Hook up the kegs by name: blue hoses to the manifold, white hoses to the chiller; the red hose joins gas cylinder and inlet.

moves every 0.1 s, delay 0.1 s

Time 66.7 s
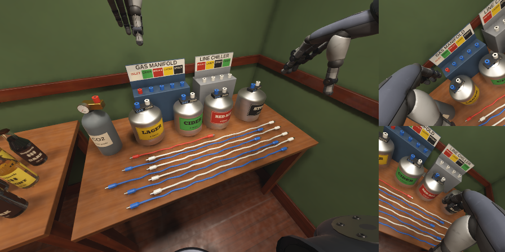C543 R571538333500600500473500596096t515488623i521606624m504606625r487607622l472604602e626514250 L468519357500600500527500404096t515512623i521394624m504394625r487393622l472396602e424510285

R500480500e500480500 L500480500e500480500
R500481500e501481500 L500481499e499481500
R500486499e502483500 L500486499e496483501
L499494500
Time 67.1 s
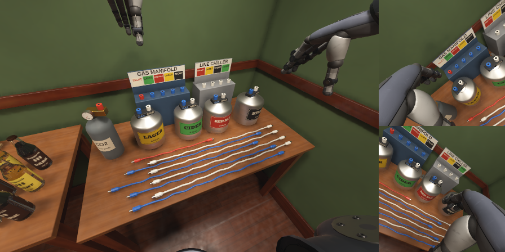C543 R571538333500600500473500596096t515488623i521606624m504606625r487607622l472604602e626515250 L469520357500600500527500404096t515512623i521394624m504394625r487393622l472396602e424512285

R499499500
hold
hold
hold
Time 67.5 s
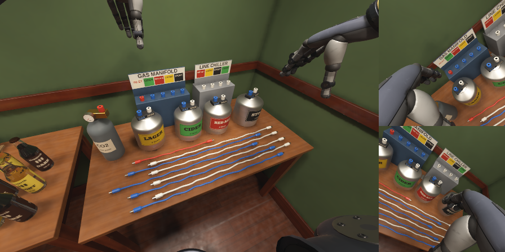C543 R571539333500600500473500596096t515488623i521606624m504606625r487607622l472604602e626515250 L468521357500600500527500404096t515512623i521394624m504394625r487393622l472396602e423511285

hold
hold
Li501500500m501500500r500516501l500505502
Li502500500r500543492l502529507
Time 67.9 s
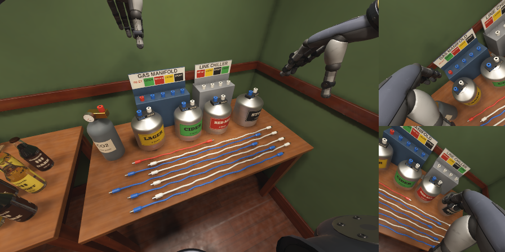C543 R571539333500600500473500596096t515488623i521606624m504606625r487607622l472604602e626515250 L468521357500600500527500404096t515512623i521394624m504394625r487393622l472396602e423511285

Li502500500m502500500r502561465l506557491
Lr503546448l507557463
Ll504531455
Ll500506469
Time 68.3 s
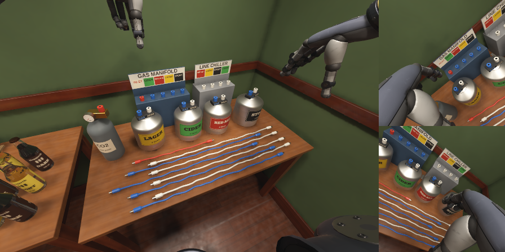C543 R571539333500600500473500596096t515488623i521606624m504606625r487607622l472604602e626515250 L468521357500600500527500404096t515512623i523394624m506394625r490460578l479461581e423511285

Ll500500490
Lr500499496l501499496
hold
Ri501500500m501500500r500484501l500495502 Lr500500498l501500498
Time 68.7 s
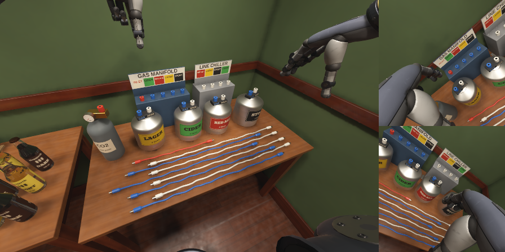C543 R571539333500600500473500596096t515488623i521606624m504606625r487607622l472604602e626515250 L468521357500600500527500404096t515512623i523394624m506394625r490460568l479461561e423511285

Ri502500500r500456492l502471507 Lr500500499l500500499
Ri502500500m502500500r502439465l506443491
Rr503454448l507443463
Rl504469455
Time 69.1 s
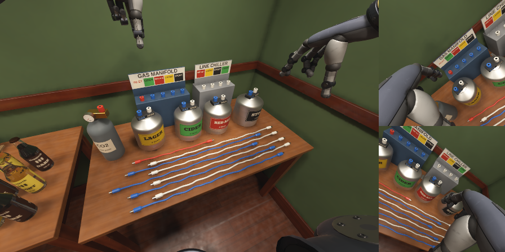C543 R571539333500600500473500596096t515488623i523605624m506606625r489548599l476556602e626515250 L468521357500600500527500404096t515512623i523394624m506394625r490460566l479461560e423511285

Rr501497482l500494469
Rl500500490
Rr500501496l501501495
Rr500501496 L501500500500500499500
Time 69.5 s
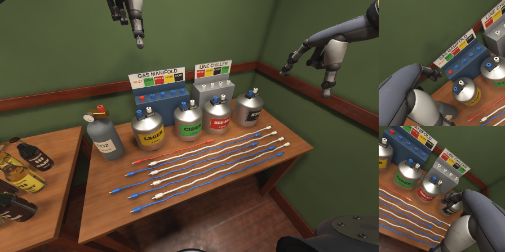C543 R571539333500600500473500596096t515488623i523606624m506606625r490539570l478539562e626515250 L468521357500600500527500404096t515512623i523394624m506394625r490460566l479461560e423511285

Rr500500498l500500498 L503503501500501497500
Rr500500499 L507507502499502494500
L511510503499503491500
L516512504499504487500e493510504
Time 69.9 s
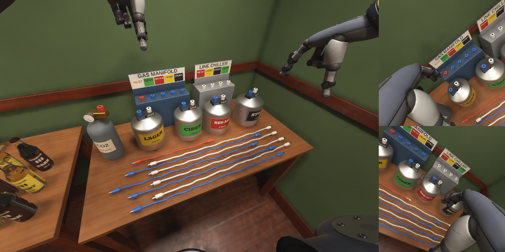C543 R571539333500600500473500596096t515488623i523606624m506606625r490540567l479539559e626515250 L470522358505600499526498403096t515512623i523394624m506394625r490460566l479461560e422513286

L520515504498504483500e491513505
Rl501501500 L524515502497504479500e489518506
L528515500496504475500e488522507
L530512499495504472500e487525506
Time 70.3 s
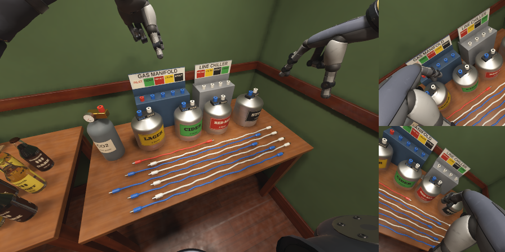C543 R571539333500600500473500596096t515488623i523606624m506606625r490540566l479539559e626515250 L480529359529596496518490402096t515512623i523394624m506394625r490460566l479461560e419519288

L533507496494504469500e488526506
L534501493492503466500e488526505
L534493490490502464500e488527504
L532486488488501463500e489528503
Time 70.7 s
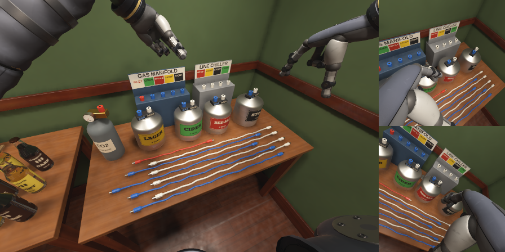C543 R571539333500600500473500596096t515488623i523606624m506606625r490540566l479539559e626515250 L498530356572567484503473404096t515512623i523394624m506394625r490460566l479461560e413530290

L528480486486500461500e489528502
L523474485484500459500e489528501
L516469486481500458500e491528501
L506465489477500457500e492529500
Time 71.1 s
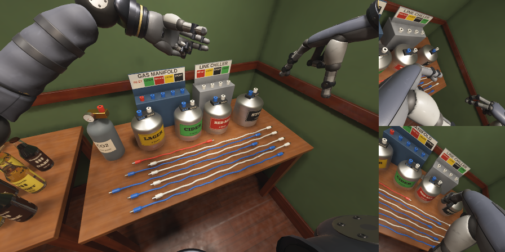C543 R571539333500600500473500596096t515488623i523606624m506606625r490540566l479539559e626515250 L510518350596510475481457412096t515512623i523394624m506394625r490460566l479461560e409542291

L496465493473500456500e491531498
L485467499470500456500e491531497
L474471505468500455500e491532495
L465479511465500455500e492533494
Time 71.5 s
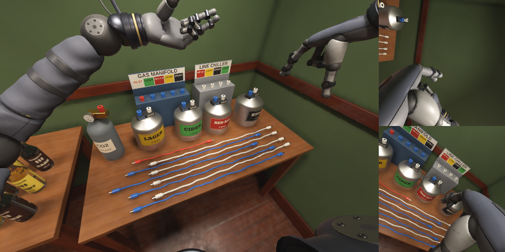C543 R571539333500600500473500596096t515488623i523606624m506606625r490540566l479539559e626515250 L507501349579440486449447433096t515512623i523394624m506394625r490460566l479461560e405554290

L457489517463501456500e492534492
L453502522462501456500
L450516525460500457500
L451529525460500458500
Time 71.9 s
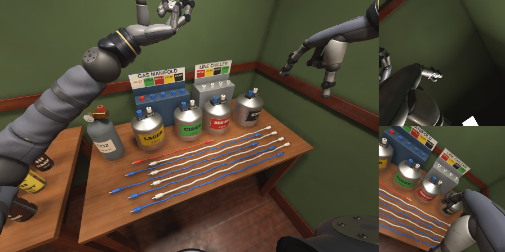C543 R571539333500600500473500596096t515488623i523606624m506606625r490540566l479539559e626515250 L488496357533409525419459457096t515512623i523394624m506394625r490460566l479461560e401568287

L453542523460500459500e497533488
L457555520459499460500e497533486
L463566514459498462500e496529485
L469573505460497465500e496527484
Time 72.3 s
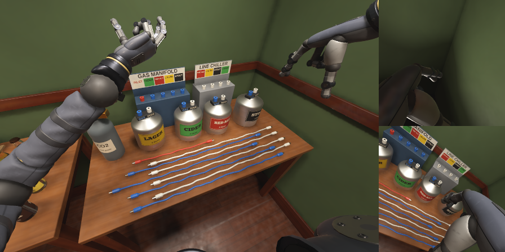C543 R571540333500600500473500596096t515488623i523606624m506606625r490540566l479539559e626515250 L463519370477446581404500472096t515512623i523394624m506394625r490460566l479461560e398581281

L475577497461496467500e496526483
L479579488461495469500e496523482
L482581478461493471500e495523480
L481582469462490472500e494524476
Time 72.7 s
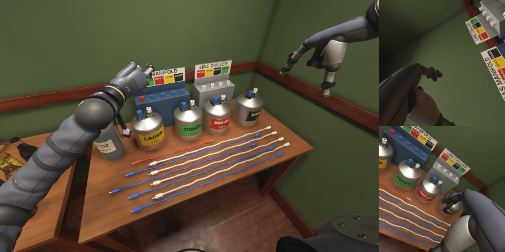C543 R571539333500600500473500596096t515488623i523606624m506606625r490540566l479539559e626515250 L453551369461507592411524461096t515512623i523394624m506394625r490460566l479461560e396592273

L477579461464487471500e493525471
L474571458469484473500e491524467
L473560458474482476500e491520466
L474550460478481479500e492516467
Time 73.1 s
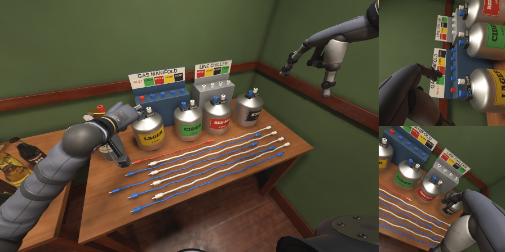C543 R571539333500600500473500596096t515488623i523606624m506606625r490540566l479539559e626515250 L443591349465571561437530428096t515512623i523394624m506394625r490460566l479461560e393603260

L477542462481481483500e493512469
L480536465484482486500e494509472
L483530467486484488500e494507475
L486525470488485490500e495506478
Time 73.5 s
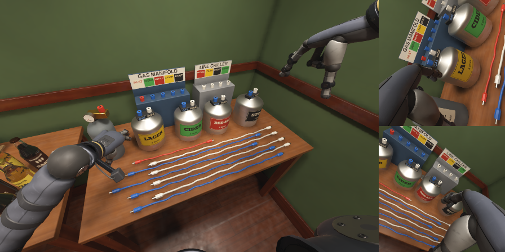C543 R571540333500600500473500596096t515488623i523606624m506606625r490540566l479539559e626515250 L434610331474592530466520408096t515512623i523394624m506394625r490460566l479461560e389609246

L488520474490487492500
L490516478491489494500
L493512482493492496500
L496508486495494497500
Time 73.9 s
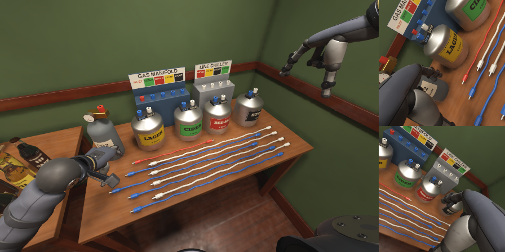C543 R571539333500600500473500596096t515488623i523606624m506606625r490540566l479539559e627515250 L429619319481598512486509401096t515512623i523394624m506394625r490460566l479461560e388611237

L497505491497496498500
hold
hold
hold
L500500500
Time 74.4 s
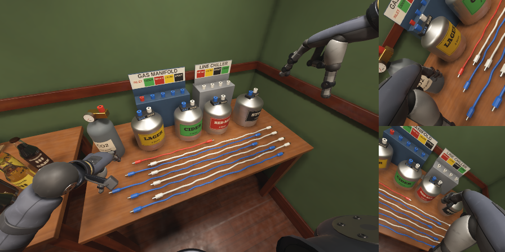C543 R571539333500600500473500596096t515488623i523606624m506606625r490540566l479539559e626515250 L428621316483598508491506401096t515512623i523394624m506394625r490460566l479461560e387612234

R501502501
R503506503499500500500
R504511505498501500500e504508508
R505515506498501499500e506512512
R506520508497501499500e507515514
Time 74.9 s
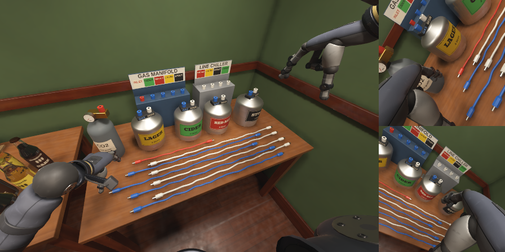C543 R572541334500600499473501596096t515488623i523606624m506606625r490540566l479539559e627517252 L428621316483598508490506401096t515512623i523394624m506394625r490460566l479461560e387612234

R506525510496501499500e507518516
R506530511496501499500e507522518
R506534511495501499500e508526520
R505539511495501499500e507530522
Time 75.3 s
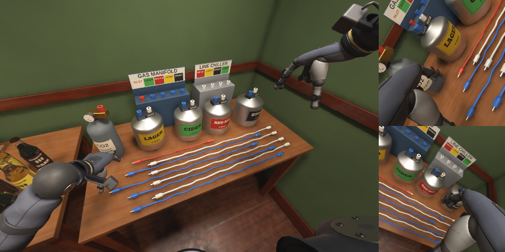C543 R574552338501600493475507596096t515488623i523606624m506606625r490540566l479539559e630525259 L428620316483598508490506401096t515512623i523394624m506394625r490460566l479461560e387611234

R502543511495502498500e506534523
R499547511495502498500e504537524
R496550510494501498500e502541525
R493552509495500498500e499545525
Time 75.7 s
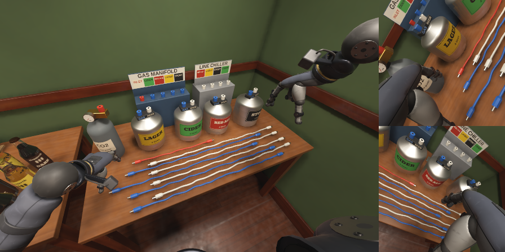C543 R575571342503599485477515596096t515488623i523606624m506606625r490540566l479539559e633539269 L428620316483598508490506401096t515512623i523394624m506394625r490460566l479461560e387611234

R489554507495501498500e496549524
R485555504496501498500e491550523
R480555502497500497500e488552520 Le499498501
R476552502498499497500e483556519
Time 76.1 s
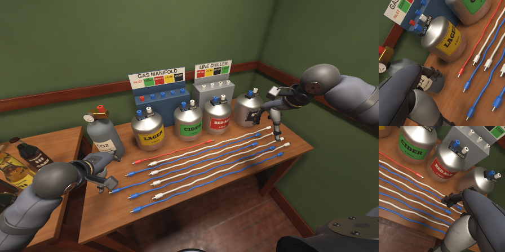C543 R571595345505597477479524595096t515488623i523606624m506606625r490540566l479539559e631560279 L428620316483598508490506401096t515512623i523394624m506394625r490460566l479461560e387611234

R473548502501498497500e479555515
R471545501503497497500e476555510
R470539502506497497500e472554506
R469533503508498497500e469553502
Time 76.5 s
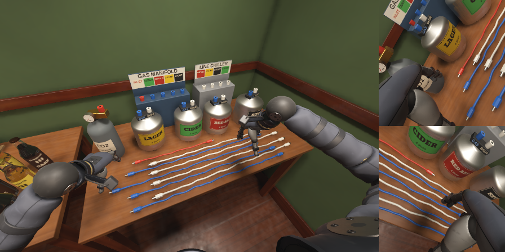C543 R560617346510597477477525594096t515488623i523606624m506606625r490540566l479539559e622585286 L428621316483598508490506401096t515512623i523394624m506394625r490460566l479461560e387611234

R470528503509499498500e466551497
R472522503510499498500e464549493
R475518501511501497500e463546489
R477514499510503497500e461542485
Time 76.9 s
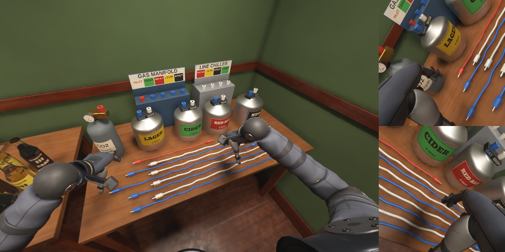C543 R547630348514599490476513596096t515488623i523606624m506606625r490540566l479539559e607607285 L428621316483598508490506401096t515512623i523394624m506394625r490460566l479461560e387611234

R479510497509504498500e460537482
R482508496508505498500e460533480
R485506494507507497500e461529479
R488504492506508498500e462524479
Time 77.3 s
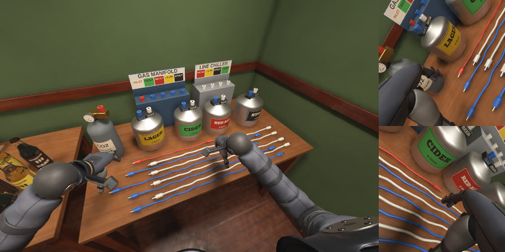C543 R538634347516599501480502598096t515488623i523606624m506606625r490540566l479539559e590624278 L428621316483598508490506401096t515512623i523394624m506394625r490460566l479461560e387611234

R491502490505508498500e464520478
R494501490504508498500e466516479
R495501490502508498500e468513481
R497501490501508498500e471510483
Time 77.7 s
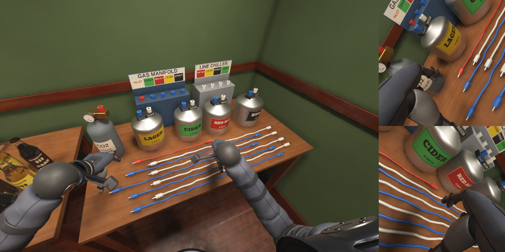C543 R533636343520598508493493600096t515488623i523606624m506606625r490540566l479539559e574633268 L428621316483598508490506401096t515512623i523394624m506394625r490460566l479461560e387611234

R498500490501507498500e475507484
R499500491501506498500e478505486
R499500492500505498500e482504488
R500499493500504499500e486502491
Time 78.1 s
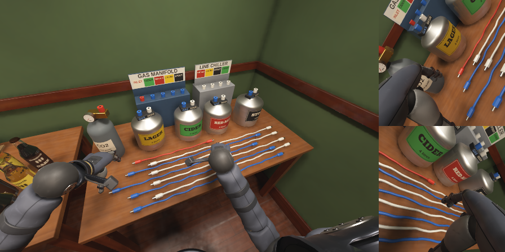C543 R533636339523597507503492600096t515488623i523606624m506606625r490540566l479539559e563637261 L428621316483598508490506401096t515512623i523394624m506394625r490460566l479461560e387611234

R500499495500503500500e490501493
R500500497500502500500e494501496
hold
hold
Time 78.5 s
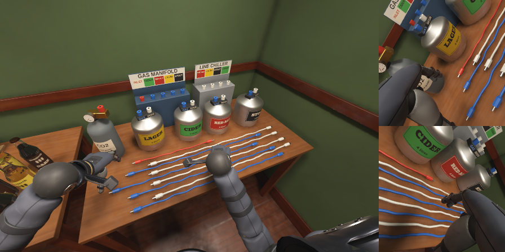C543 R533636337524597506509492599096t515488623i523606624m506606625r490540566l479539559e558637258 L428621316483598508490506401096t515512623i523394624m506394625r490460566l479461560e387611234

hold
B499500497
B497500489
B495500477
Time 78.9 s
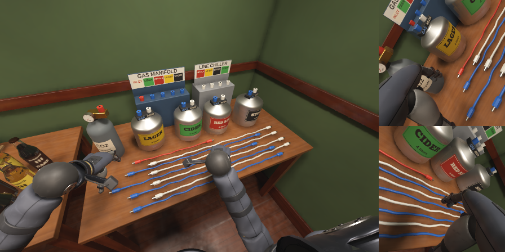C543 R533636336524597506509492599096t515488623i523606624m506606625r490540566l479539559e558637258 L428621316483598508490506401096t515512623i523394624m506394625r490460566l479461560e387611234

R502500499 B493500466
L502500500 B491500457
B489501449
R501500499500501500500 B487501442
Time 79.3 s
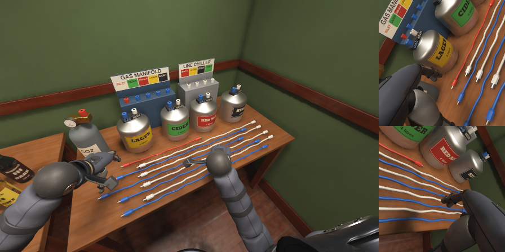C543 R533636336524597506509492599096t515488623i523606624m506606625r490540566l479539559e557637259 L428621316483598508490506401096t515512623i523394624m506394625r490460566l479461560e387611232

L501499500 B486501436
B484501430
B483501425
L500500500 B483501422
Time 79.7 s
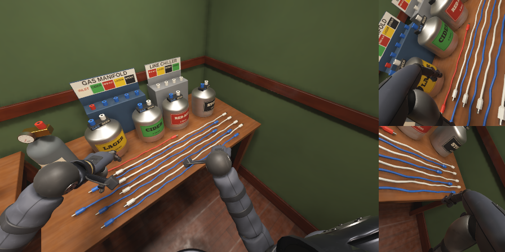C543 R533636336525597505510492599096t515488623i523606624m506606625r490540566l479539559e557637260 L429621316483598508490506401096t515512623i523394624m506394625r490460566l479461560e387611232

B483501421
B483501421
B483501423
B483501425
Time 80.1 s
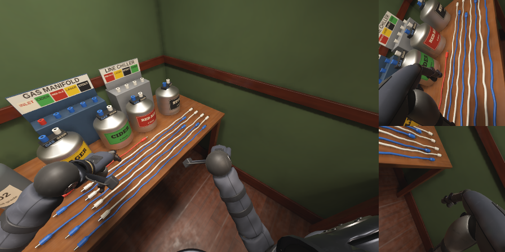C543 R533636336524597505510492599096t515488623i523606624m506606625r490540566l479539559e558637257 L428621316483598507490506401096t515512623i523394624m506394625r490460566l479461560e387611234

B484501430
B486501435
B487501442
B489501450
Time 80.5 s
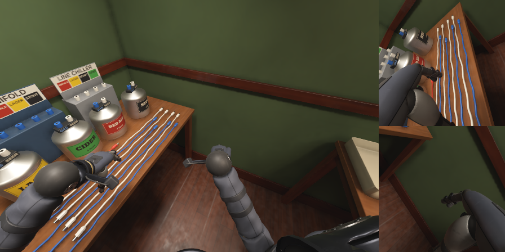C543 R533636336524597505510492599096t515488623i523606624m506606625r490540566l479539559e557637260 L428621316483598508490506401096t515512623i523394624m506394625r490460566l479461560e387611233

B491501459
R499499500 L499500499 B493501468
B495500479
B497500489
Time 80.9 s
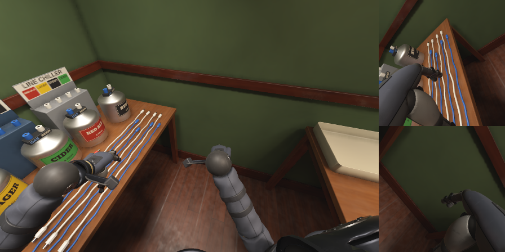C543 R533636336524597505510492599096t515488623i523606624m506606625r490540566l479539559e557637258 L428621316483598508490506401096t515512623i523394624m506394625r490460566l479461560e387611234

R498500501 L499500500 B501500496
B509500498
B519500498
R500502502 B529500496
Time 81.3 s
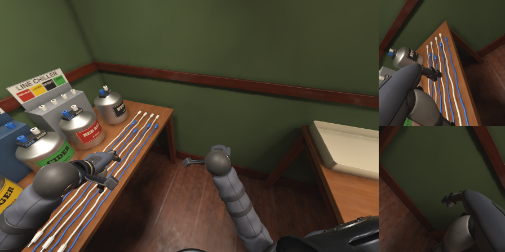C542 R532635337524597506510492599096t515488623i523606624m506606625r490540566l479539559e557638259 L428620316483598508490506401096t515512623i523394624m506394625r490460566l479461560e387611235

B537500493
B545500491
B552500490
B558500490
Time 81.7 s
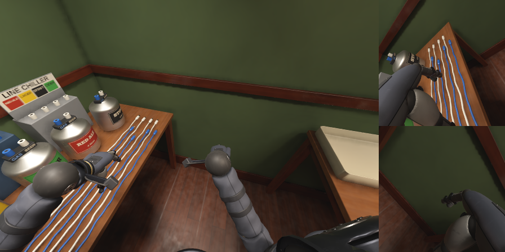C543 R533636337524597506510492599096t515488623i523606624m506606625r490540566l479539559e558637256 L428620316483598508490506401096t515512623i523394624m506394625r490460566l479461560e388611231

B563500489
B566499488
B568499488
R500500500500499500500 B568499490
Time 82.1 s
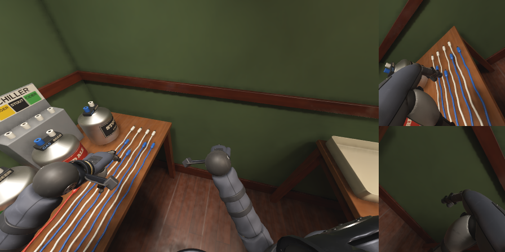C543 R533636336525597505510492599096t515488623i523606624m506606625r490540566l479539559e558637258 L428621316483598508490506401096t515512623i523394624m506394625r490460566l479461560e387611234

B567500491
B564500490
B560499490
B555499490
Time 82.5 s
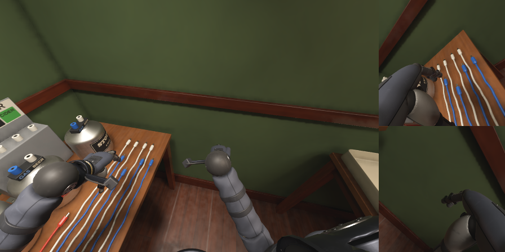C543 R533636336525597506509492599096t515488623i523606624m506606625r490540566l479539559e558637257 L428621316483598507490506401096t515512623i523394624m506394625r490460566l479461560e387611234

B549500493
R501499499 B541500495
B532500494
B523500495
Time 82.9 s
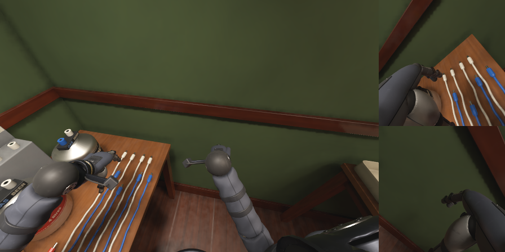C543 R533636336525597505509492599096t515488623i523606624m506606625r490540566l479539559e559637255 L428621316483598507490506401096t515512623i523394624m506394625r490460566l479461560e388611231

B514500498
hold
L500499498 B500500505
B499500513
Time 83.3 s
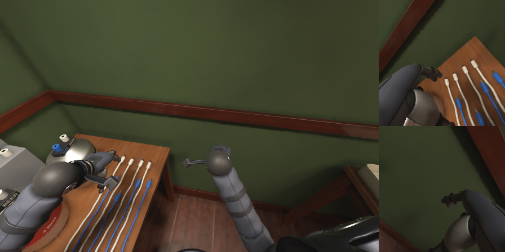C543 R533636336525597505509492599096t515488623i523606624m506606625r490540566l479539559e558637257 L428621316483598507490506401096t515512623i523394624m506394625r490460566l479461560e387611233

B499500522
B499500528
L499500500 B499500534
R499500500 B499500540
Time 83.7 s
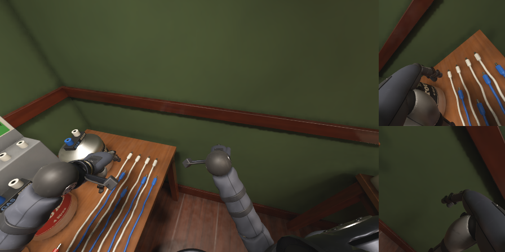C543 R533636336524597506509492599096t515488623i523606624m506606625r490540566l479539559e558637258 L428621316483598508490506401096t515512623i523394624m506394625r490460566l479461560e387611234

L500500499500499500500 B498500547
B498500552
L500500499 B498500558
B498500563
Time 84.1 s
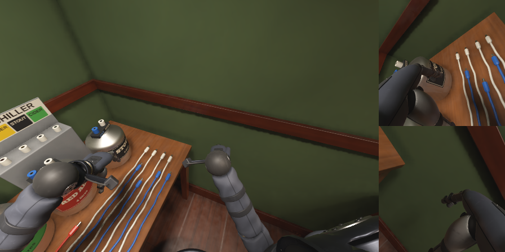C543 R532636337525597506509492599096t515488623i523606624m506606625r490540566l479539559e559637257 L428621316483598507491506401096t515512623i523394624m506394625r490460566l479461560e388611237

B497500567
B497500571
R499499499 L499500499 B497500575
B498500578
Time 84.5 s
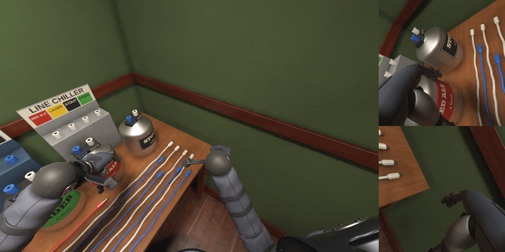C543 R532636337525597506509492599096t515488623i523606624m506606625r490540566l479539559e559637256 L428621316483598507491506401096t515512623i523394624m506394625r490460566l479461560e388611237

B497500580
B497500582
B497500584
B497500584
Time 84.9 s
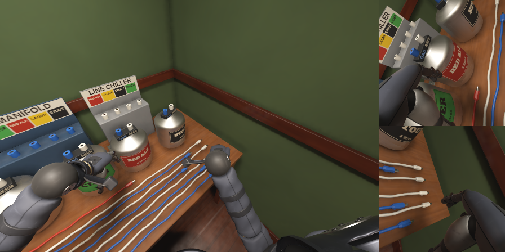C543 R532636336525597506509492599096t515488623i523606624m506606625r490540566l479539559e559637256 L428621316483598507491506401096t515512623i523394624m506394625r490460566l479461560e387611237

B497500584
B497500583
B497500582
B497500579
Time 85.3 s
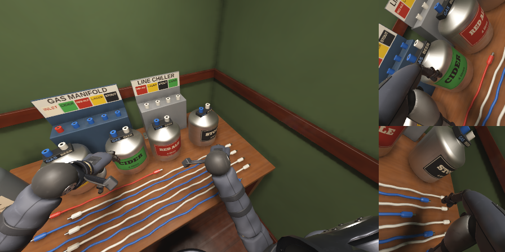C543 R532636336525597506509492599096t515488623i523606624m506606625r490540566l479539559e559637256 L428621316483598507491506401096t515512623i523394624m506394625r490460566l479461560e388611237

B497500577
B497500573
B497500569
B498500565
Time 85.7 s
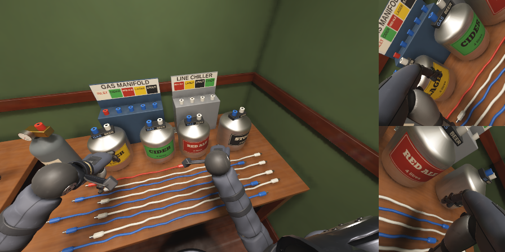C543 R532636336525597506509492599096t515488623i523606624m506606625r490540566l479539559e559637257 L428621316483598507491506401096t515512623i523394624m506394625r490460566l479461560e387611237

R501500500 L501499500 B498500560
B498500555
B498500549
L501500500 B498500543
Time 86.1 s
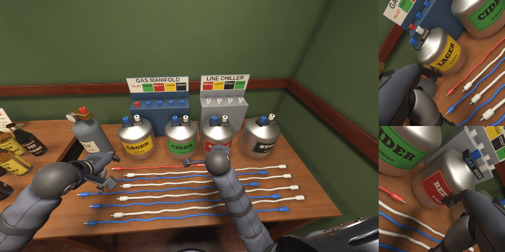C543 R532636336525597506509492599096t515488623i523606624m506606625r490540566l479539559e559637257 L428621316483598507491506401096t515512623i523394624m506394625r490460566l479461560e387611236

B498500536
R501500500 B499500529
B499500522
L501500501 B499500515
